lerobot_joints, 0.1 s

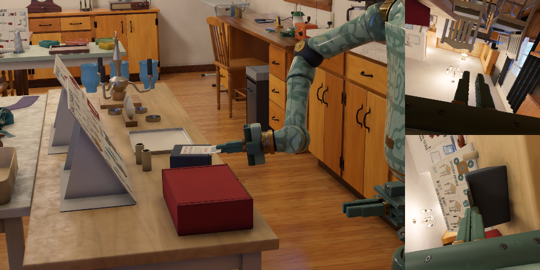R joints 69 43 -123 97 -8 -94 72, 548 -275 80, 99 -11 -13, -13 1 -99, 0. L joints 0 65 -71 125 -47 -102 152, 321 314 120, 99 15 -2, -15 99 -2, 12. Torso joints 363. Base. Camera 642 1563 630, -2 -96 -27, -100 3 -3
{"right_j1.pos": 69.1, "right_j2.pos": 42.7, "right_j3.pos": -122.7, "right_j4.pos": 96.8, "right_j5.pos": -8.0, "right_j6.pos": -94.0, "right_j7.pos": 71.7, "right_grip.pos": 0, "left_j1.pos": 0.3, "left_j2.pos": 65.3, "left_j3.pos": -71.4, "left_j4.pos": 125.4, "left_j5.pos": -47.3, "left_j6.pos": -101.9, "left_j7.pos": 151.9, "left_grip.pos": 11, "t1.pos": 363.0, "forward.pos": 0.0, "left.pos": 0.0, "turn_left.pos": 0.0}

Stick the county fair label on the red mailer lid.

{"right_j1.pos": 70.8, "right_j2.pos": 43.4, "right_j3.pos": -124.0, "right_j4.pos": 99.1, "right_j5.pos": -6.5, "right_j6.pos": -94.4, "right_j7.pos": 71.2, "right_grip.pos": 0, "left_j1.pos": 0.2, "left_j2.pos": 65.4, "left_j3.pos": -71.4, "left_j4.pos": 125.6, "left_j5.pos": -47.3, "left_j6.pos": -102.1, "left_j7.pos": 152.0, "left_grip.pos": 11, "t1.pos": 362.6, "forward.pos": -0.1, "left.pos": 0.2, "turn_left.pos": 0.0}
